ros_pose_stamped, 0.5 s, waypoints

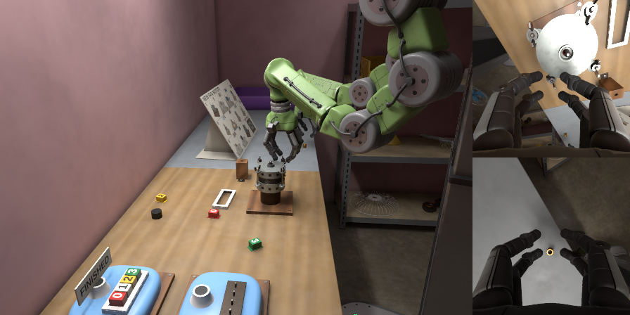R 477 -452 68, -5 -34 -94, -99 13 0, 30, tips 18 -23 146, 18 23 146, -18 23 146, -18 -23 146. L 381 47 151, -3 -10 -99, 100 1 -3, 26, tips 18 21 147, 18 -21 146, -18 -21 146, -18 20 147. Base. Camera -29 1008 563, 48 -79 -37, -86 -51 -4
right_pose: {position: {x: 0.4769, y: -0.4518, z: 0.0682}, orientation: {x: 0.648, y: -0.741, z: 0.114, w: 0.133}}
right_gripper: {position: 0.0302}
right_thumb: {thumb_x: 0.0181, thumb_y: -0.0235, thumb_z: 0.1464}
right_index: {index_x: 0.0184, index_y: 0.0228, index_z: 0.1462}
right_middle: {middle_x: -0.0184, middle_y: 0.0226, middle_z: 0.1461}
right_ring: {ring_x: -0.0184, ring_y: -0.0230, ring_z: 0.1464}
left_pose: {position: {x: 0.3814, y: 0.0472, z: 0.1509}, orientation: {x: 0.702, y: 0.710, z: -0.047, w: 0.026}}
left_gripper: {position: 0.0264}
left_thumb: {thumb_x: 0.0179, thumb_y: 0.0209, thumb_z: 0.1467}
left_index: {index_x: 0.0184, index_y: -0.0215, index_z: 0.1461}
left_middle: {middle_x: -0.0184, middle_y: -0.0209, middle_z: 0.1465}
left_ring: {ring_x: -0.0184, ring_y: 0.0205, ring_z: 0.1465}
base: {forward: 0.0000, left: 0.0000, turn_left: 0.000}

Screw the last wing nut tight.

right_pose: {position: {x: 0.4769, y: -0.4517, z: 0.0681}, orientation: {x: 0.648, y: -0.741, z: 0.114, w: 0.133}}
right_gripper: {position: 0.0303}
right_index: {index_x: 0.0184, index_y: 0.0229, index_z: 0.1462}
right_middle: {middle_x: -0.0184, middle_y: 0.0233, middle_z: 0.1459}
right_ring: {ring_x: -0.0184, ring_y: -0.0227, ring_z: 0.1462}
left_pose: {position: {x: 0.3864, y: 0.0512, z: 0.1513}, orientation: {x: 0.179, y: 0.983, z: -0.016, w: 0.049}}
left_gripper: {position: 0.0262}
left_index: {index_x: 0.0184, index_y: -0.0214, index_z: 0.1461}
left_middle: {middle_x: -0.0184, middle_y: -0.0203, middle_z: 0.1464}
left_ring: {ring_x: -0.0184, ring_y: 0.0208, ring_z: 0.1466}
base: {forward: 0.0001, left: 0.0001, turn_left: 0.000}
